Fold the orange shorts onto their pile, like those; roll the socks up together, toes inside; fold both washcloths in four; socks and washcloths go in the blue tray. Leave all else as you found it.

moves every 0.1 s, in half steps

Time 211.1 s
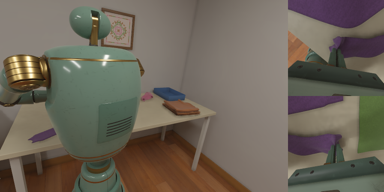C518 R401628529500600500452500588005e473576520 L406628456500600500543500590004e347568415

R487462495500502500500 L485464492
R476468487 L473470486500502500500
R472472483 L468470485
R470472484500502500500 L467472483
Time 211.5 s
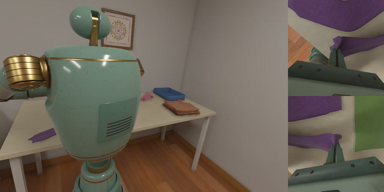C518 R397621527500600500453500588005e469573521 L401621454500600500543500590004e341562413

R470470484 L468472485498502501500
R472472483 L468474485e476482474
R469484482500502500500 L463484483500502500500
R465496479 L460496482500504500500
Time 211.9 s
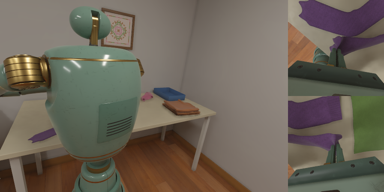C518 R390615523500600500454500589005e462570521 L393616451500600500544500590004e336559407

R463498480 L458500483
R466498481 L460500482498502501500
R465498479500502500500 L459498480498504501500
R466498481 L460498482
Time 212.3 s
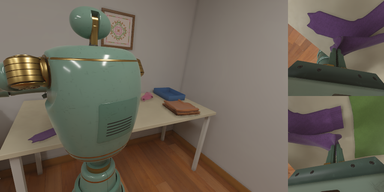C518 R383615520500600500454500589005e454569517 L385616447500600499546500589004e331557397

R480500487 L477500489
R494500496 L494500496501500502500
R501500502501500502500
hold
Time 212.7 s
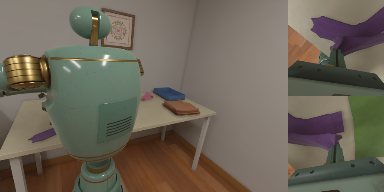C518 R379615518500600500455500589005e451569516 L381616446499600500547500588004e330556394

R501498497
hold
hold
hold
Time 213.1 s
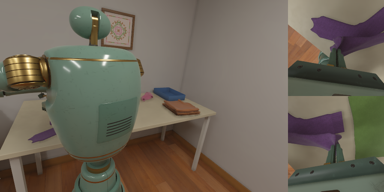C518 R379615517500600500455500589005e451569516 L381616446499600500547500588004e330556394

hold
hold
hold
hold
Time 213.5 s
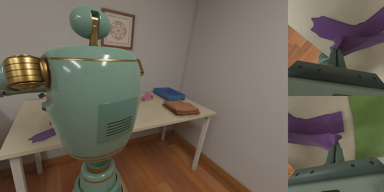C518 R379615518500600500455500589005e452569516 L381616446499600500547500588004e330556394

hold
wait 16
R491510495 L485510492500502500500
R479520490 L472520485500504500500
R473524486 L465524479
